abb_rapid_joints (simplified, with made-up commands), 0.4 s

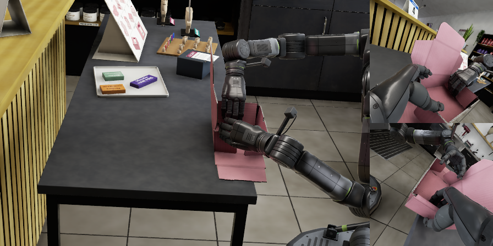R joints 88 -1 -77 66 100 -71 -47, 476 162 827, 0 -1 -100, -33 95 0, 40, tips 15 21 124, 21 76 126, 4 76 126, -12 73 122, -27 74 109. L joints -1 28 42 117 96 -69 15, 416 346 885, 30 -87 -38, -95 -22 -24, 84, tips 18 1 125, 21 -97 125, 4 -97 125, -10 -100 121, -28 -97 106. Torso joints 180. Base. Camera 121 1846 1614, 27 -86 -43, -94 -33 7
T_ROB_R: MoveAbsJ [88.0,-1.3,-76.7,65.9,100.2,-71.3,-46.9], v10, fine, tool0;
T_ROB_R: g_MoveTo 39.8;
T_ROB_R: Set_thumb [14.9,20.8,124.2];
T_ROB_R: Set_index [21.0,75.6,125.7];
T_ROB_R: Set_middle [4.2,75.6,125.5];
T_ROB_R: Set_ring [-12.4,73.2,121.6];
T_ROB_R: Set_little [-26.9,74.3,108.7];
T_ROB_L: MoveAbsJ [-0.5,27.9,42.0,116.6,96.4,-69.1,15.4], v10, fine, tool0;
T_ROB_L: g_MoveTo 83.5;
T_ROB_L: Set_thumb [18.0,1.3,125.0];
T_ROB_L: Set_index [21.3,-97.0,125.5];
T_ROB_L: Set_middle [4.1,-97.4,125.4];
T_ROB_L: Set_ring [-9.9,-99.7,121.3];
T_ROB_L: Set_little [-27.8,-97.2,106.0];
Set_torso [180.4];
Set_base [0.0,0.0,0.0];

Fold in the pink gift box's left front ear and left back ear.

T_ROB_R: MoveAbsJ [87.9,-1.3,-76.7,65.9,100.1,-71.3,-46.9], v10, fine, tool0;
T_ROB_R: g_MoveTo 35.4;
T_ROB_R: Set_thumb [14.7,20.6,123.9];
T_ROB_R: Set_index [21.1,72.2,125.4];
T_ROB_R: Set_middle [4.2,72.2,125.5];
T_ROB_R: Set_ring [-11.9,72.6,122.1];
T_ROB_R: Set_little [-27.0,74.4,108.7];
T_ROB_L: MoveAbsJ [-0.6,27.8,41.8,116.4,96.2,-69.2,15.5], v10, fine, tool0;
T_ROB_L: g_MoveTo 84.6;
T_ROB_L: Set_thumb [15.3,2.4,124.7];
T_ROB_L: Set_index [21.3,-96.6,125.5];
T_ROB_L: Set_middle [4.0,-97.0,125.4];
T_ROB_L: Set_ring [-12.1,-98.7,121.7];
T_ROB_L: Set_little [-28.0,-98.4,105.8];
Set_base [0.0,0.1,0.0];
